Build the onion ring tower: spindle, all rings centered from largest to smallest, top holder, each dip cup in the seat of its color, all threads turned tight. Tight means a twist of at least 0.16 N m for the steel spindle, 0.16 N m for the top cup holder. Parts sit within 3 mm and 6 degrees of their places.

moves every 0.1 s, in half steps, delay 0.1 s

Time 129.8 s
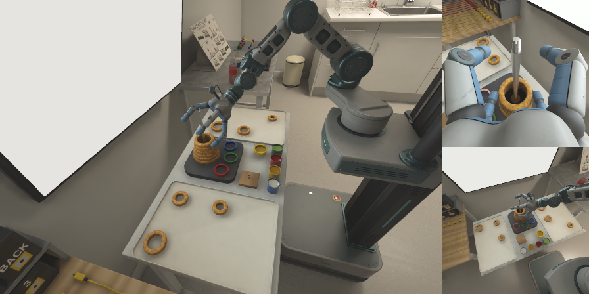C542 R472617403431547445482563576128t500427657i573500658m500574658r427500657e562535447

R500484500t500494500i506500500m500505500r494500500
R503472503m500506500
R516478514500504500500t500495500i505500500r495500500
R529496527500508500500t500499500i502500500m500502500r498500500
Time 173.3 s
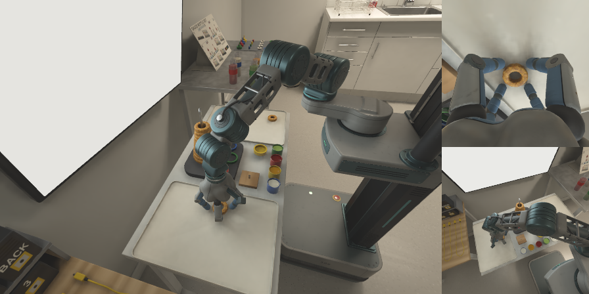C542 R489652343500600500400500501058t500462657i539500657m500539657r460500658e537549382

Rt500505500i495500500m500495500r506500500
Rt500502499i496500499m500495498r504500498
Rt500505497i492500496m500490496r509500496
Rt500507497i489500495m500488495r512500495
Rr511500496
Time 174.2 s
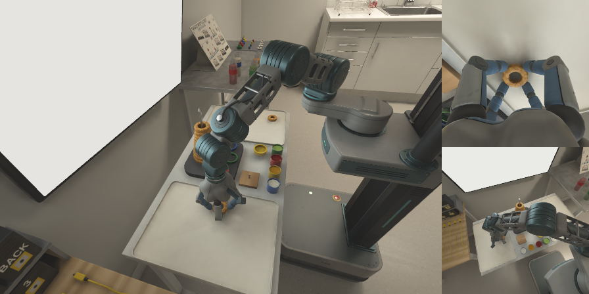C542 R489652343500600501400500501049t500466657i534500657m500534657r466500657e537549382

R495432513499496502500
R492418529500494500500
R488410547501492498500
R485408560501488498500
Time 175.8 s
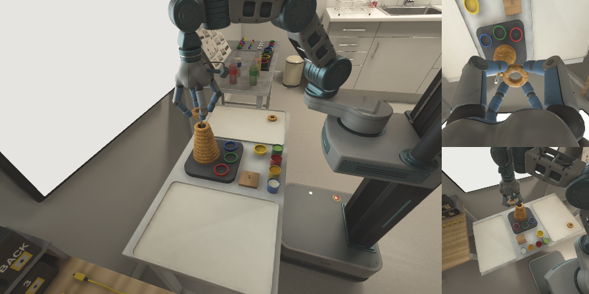C542 R476585392500600500406500466049t500466657i534500657m500534657r466500657e545526413

R489504566502490501500e499502525
R493508544502494501500
R496506522
hold
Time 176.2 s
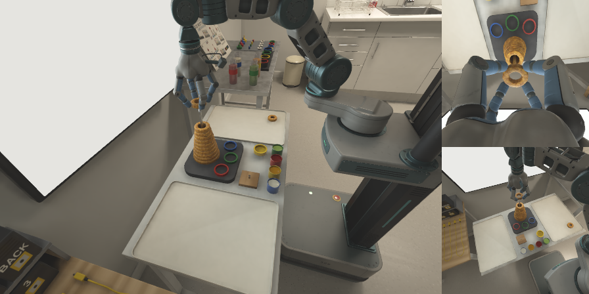C542 R474585405500600500408500460049t500466657i534500657m500534657r466500657e545525419

hold
hold
hold
R503516499
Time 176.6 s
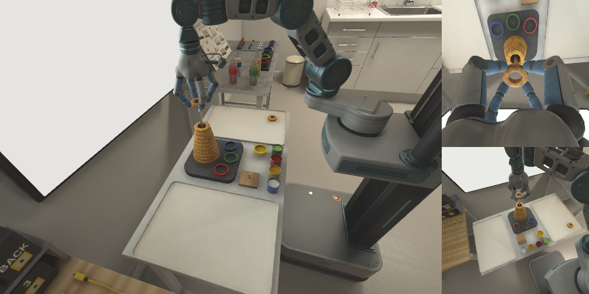C542 R474586405500600500408500460049t500466657i534500657m500534657r466500657e545525419

R503536499
R502560501
R500574500
R499574502
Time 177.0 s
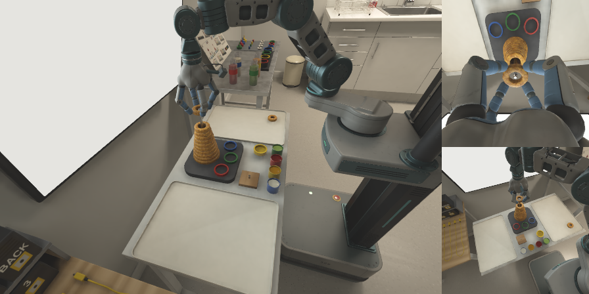C542 R474595405500600500408500460049t500466657i534500657m500534657r466500657e545526419

R500562500
R500544500
R500526500
R500512500
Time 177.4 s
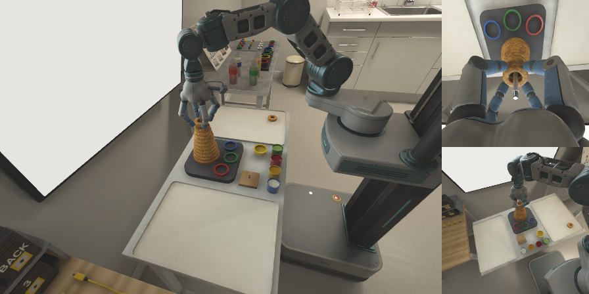C542 R474606405500600500408500460049t500466657i534500657m500534657r466500657e544528420

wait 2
Ri491499497
hold
Rt500503499i495500499m500494499r505500499
Rt500500499i499500500m500499500r499500500
Rt500498500i502500500m500502500r498500500
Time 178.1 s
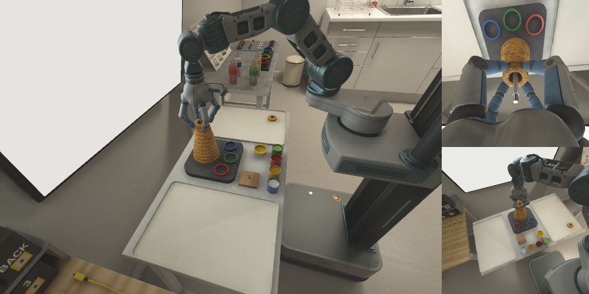C542 R474607405500600500408500460049t500466657i534500657m500534657r466500657e544529420

Rt500496500i504500500m500504500r496500500
Rt500491501i509500500m500508500r492500500
hold
Rm500505500
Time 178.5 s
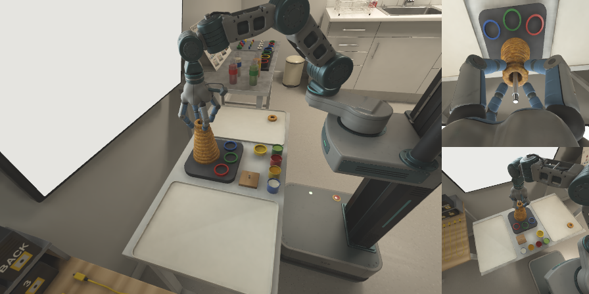C542 R474607405500600500408500460059t500461657i538500657m500539658r461500657e544529420

hold
hold
hold
R503482499
R503460499499500504500
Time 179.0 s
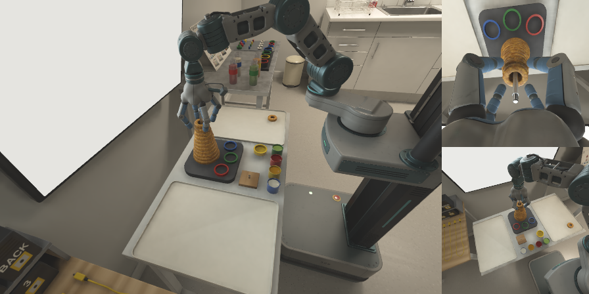C542 R474607405500600500408500460069t500456658i544500657m500544658r456500657e544529420

R500432500500500506500
R503414503501500509500
R509416510501498509500
R521430524501496509500
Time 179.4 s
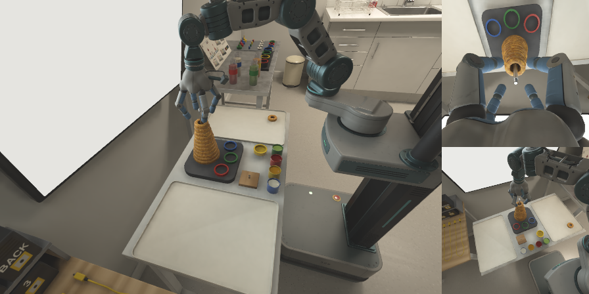C542 R474595405495600500408496460069t500456658i544500657m500544658r456500657e548524420

R539456550501490509500
R556482569501486509500
R570510576502484507500
R576530572503484503500
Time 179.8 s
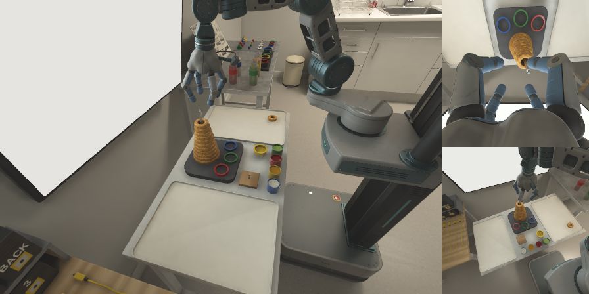C542 R482585414488599500412490454069t500456658i544500657m500544658r456500657e561517426

R580546562502482501500
R580556556502482501500
R580562554503484499500
R579564554503484499500
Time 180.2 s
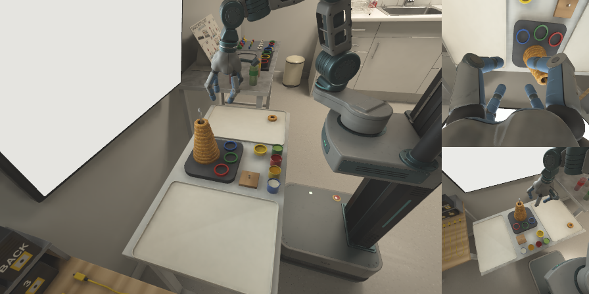C542 R498594428486599500418489443069t500456658i544500657m500544658r456500657e577513435

R577564553501484496500
R576562555501484496500e544502526
R575562557502484494500
R577562557502484494500
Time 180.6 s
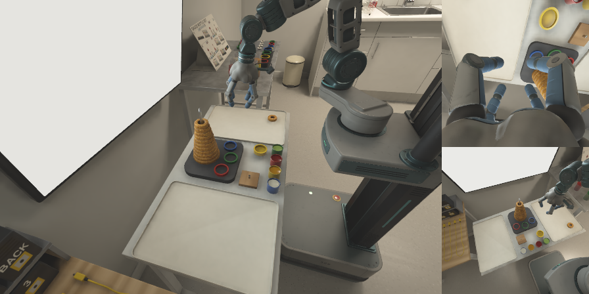C542 R514607439487599500426491434069t500456658i544500657m500544658r456500657e588512441

R575562557500484494500
R575560557500486494500
R577560559502486494500
R575560559503484492500
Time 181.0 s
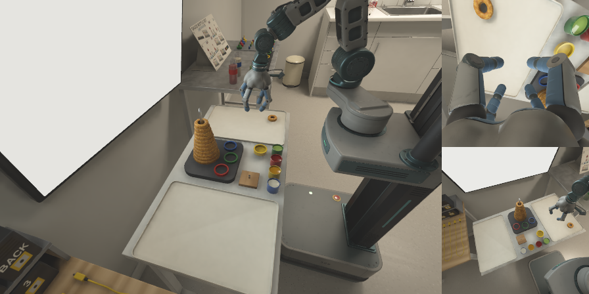C542 R531620451491600500434494426069t500456658i544500657m500544658r456500657e594512445

R575562557501484492500
R575560557501484492500
R570556555500486494500
R561548549502488494500
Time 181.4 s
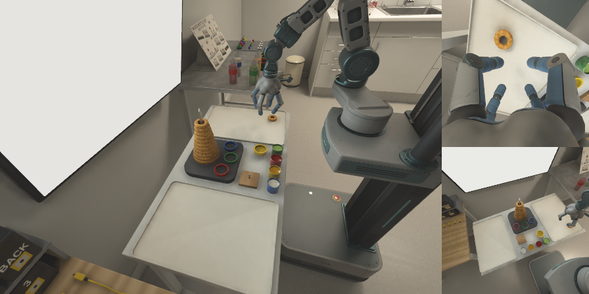C542 R547633463497600500443498418069t500456658i544500657m500544658r456500657e595514451

R547536536501490496500
R532524524501494496500
R515512512
hold
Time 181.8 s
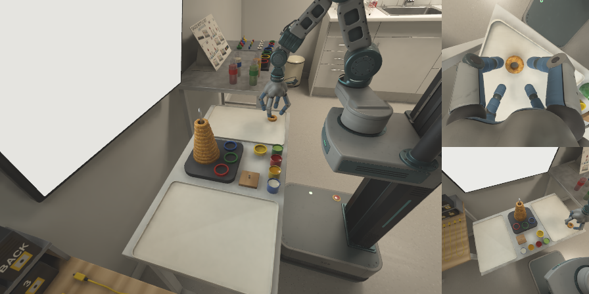C542 R557642471500600500449500414069t500456658i544500657m500544658r456500657e595517455

R500500500500500500500
hold
hold
R500510500
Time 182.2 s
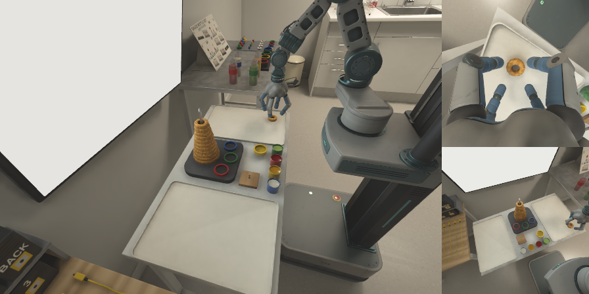C542 R558642472500600500449500414069t500456658i544500657m500544658r456500657e595517456

R500522500e492514506
R500534500
R501538498
R500532500
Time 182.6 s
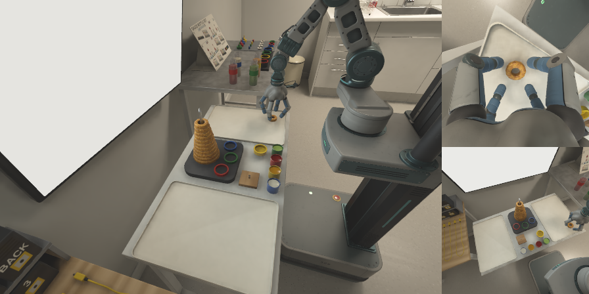C542 R558647472500600500449500414069t500456658i544500657m500544658r456500657e592520457

R500524500
hold
R500504500
hold
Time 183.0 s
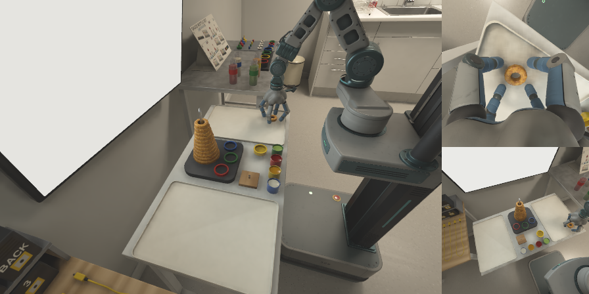C542 R558652472500600500449500414069t500456658i544500657m500544658r456500657e589523459

Rt500512500i489500500m500488500r512500500
hold
Rt500513500i489500500m500488500r512500500
Rt500511500i489500500m500488500r512500500
Rt500503500i490500500m500498500r505500500
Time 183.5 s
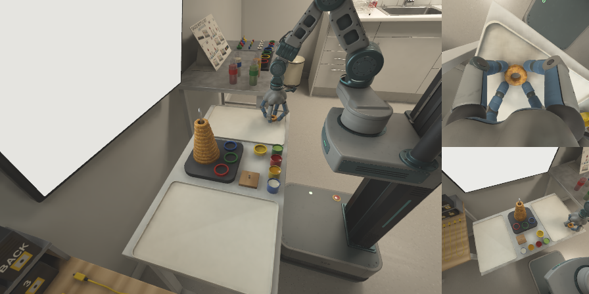C542 R558652472500600500449500414046t500468658i534500657m500533658r467500658e589523459

Rt500503498i498500499m500496498r503500498
Rt500506496i494500496m500491495r507500496
Rt500509496i489500495m500486494r512500495
Ri488500495r512500495
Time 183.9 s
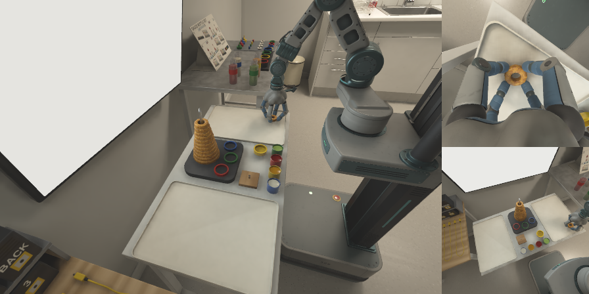C542 R558652472500600500449500414043t500470658i532500658m500532658r470500657e589523459

Rt500509497m500486495
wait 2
R500482500
R497460497
R487440489500498500500
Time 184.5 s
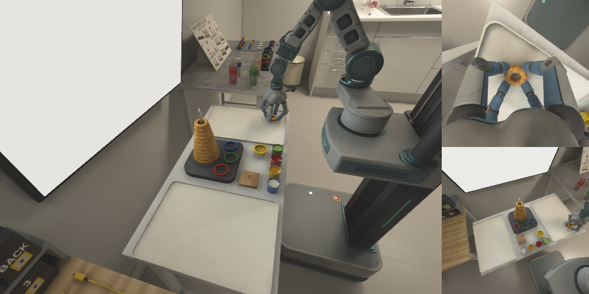C542 R558650472500600500449500414042t500471657i531500657m500531657r470500657e590522458

R473432480500496500500
R453432466500492500500
R436434454500490500500
R426436446501490498500
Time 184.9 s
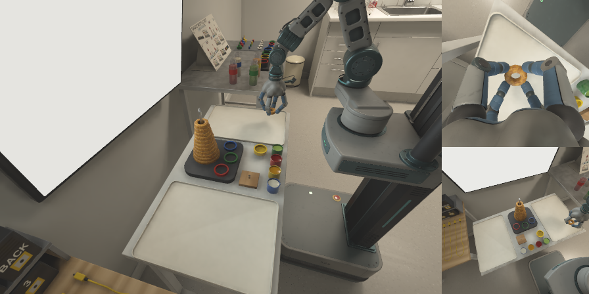C542 R552637468500600500452500413042t500471657i531500657m500531657r470500657e595516453

R425438443501490498500
R425438443498490499500
R425438443498488499500
R426438446500488500500
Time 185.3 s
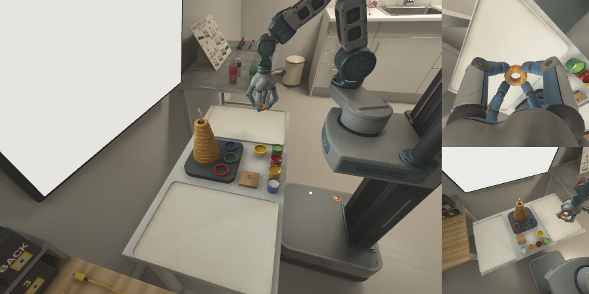C542 R537624456500600500458500409042t500471657i531500657m500531657r470500657e593513447

R427438444500490500500
R427438444500490500500
R427438444500488500500
R425438443500488500500
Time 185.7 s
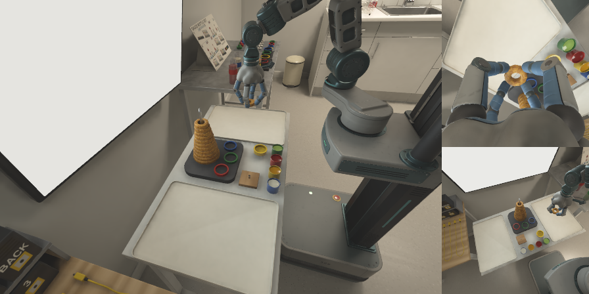C542 R522610445500600500465500406042t500471657i531500657m500531657r470500657e586513442

R425438443500490500500
R425440443500490500500
R425444443500488500500
R424448439500488500500
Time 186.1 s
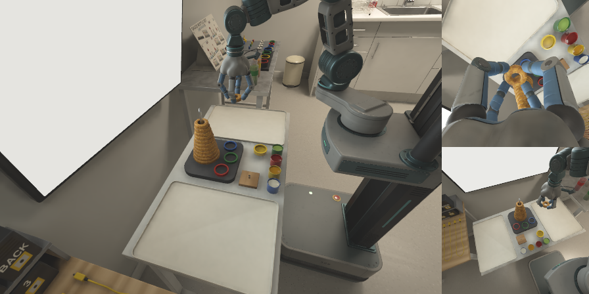C542 R506597433500600501473501404042t500471657i531500657m500531657r470500657e576514437

R424456434500488500500e431526467
R421466431499488502500e424530462
R421476431499490502500
R425488431500490500500
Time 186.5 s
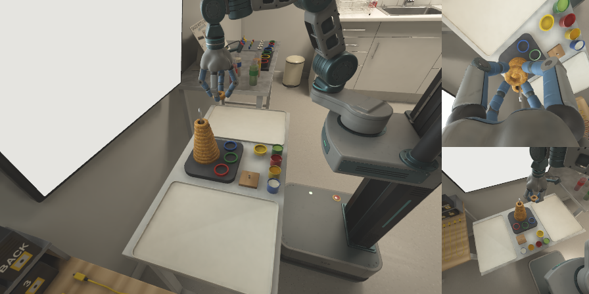C542 R490587420500600500481500402042t500471657i531500657m500531657r470500657e561519430

R434496436500490500500
R451502453
R467502469499496502500
R484502486
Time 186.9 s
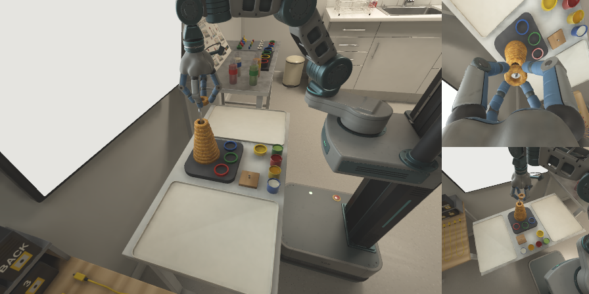C542 R477585407501600500487500401042t500471657i531500657m500531657r470500657e547524421

hold
hold
hold
hold
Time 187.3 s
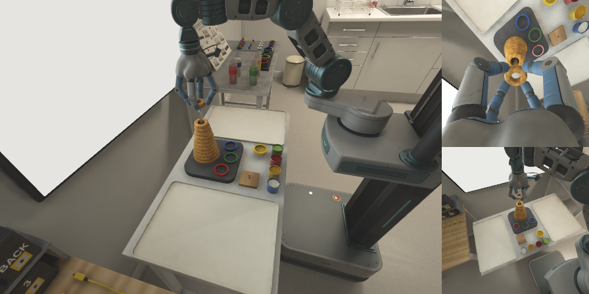C542 R474586405500600500489500401042t500471657i531500657m500531657r470500657e545525419

R498514499
R497530501
R497550501
R500560500
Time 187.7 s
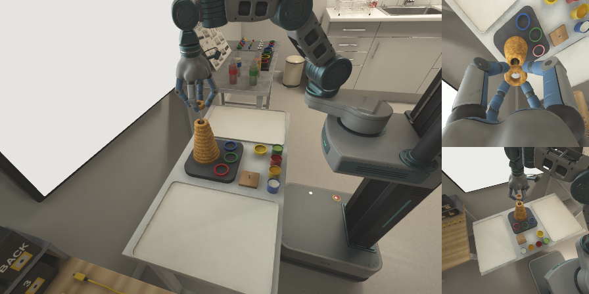C542 R474589405500600500488500401042t500471657i531500657m500531657r470500657e545526419

R500558500
R500548500
R500536500
R502524501
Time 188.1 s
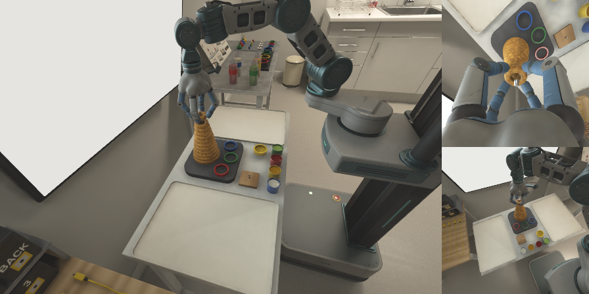C542 R474600405500600500488500401042t500471657i531500657m500531657r470500657e544528420

hold
R500502500
hold
R500500500
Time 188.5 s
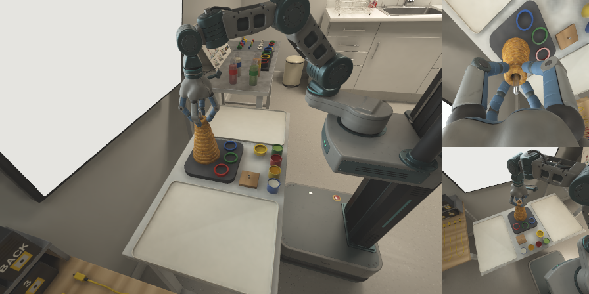C542 R474603405500600500488500401042t500471657i531500657m500531657r470500657e544528420

hold
Rt500504499i494500498m500493498r506500498
Rt500499500i501500500m500499500r501500500
Rt500498500i502500500m500502500r498500500
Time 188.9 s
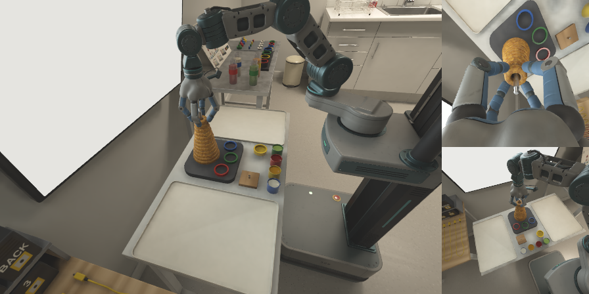C542 R474603405500600500488500401042t500470657i531500657m500531658r470500657e544528420

Rt500496500i504500500m500504500r496500500
Rt500490500i510500500m500510500r490500500
Ri508500500m500508500
Ri505500500
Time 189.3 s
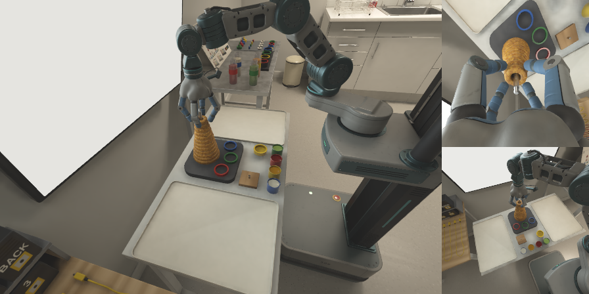C542 R474603405500600500488500401057t500462658i538500657m500538658r463500657e544528420

hold
hold
hold
R500482500499500502500
R500462500501500504500
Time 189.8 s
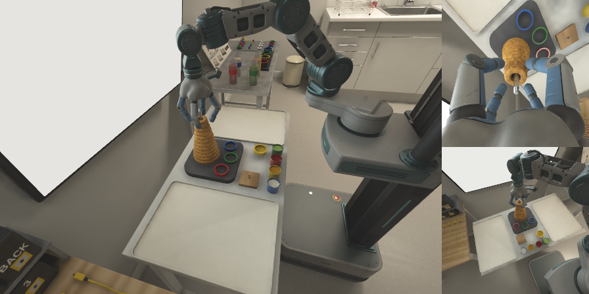C542 R474603405500600500488500401064t500459658i541500657m500541658r459500658e544528420

R503438499502500507500
R507426498501498509500
R523428500500494511500
R545440504500490511500t500499500i501500500m500501500r499500500
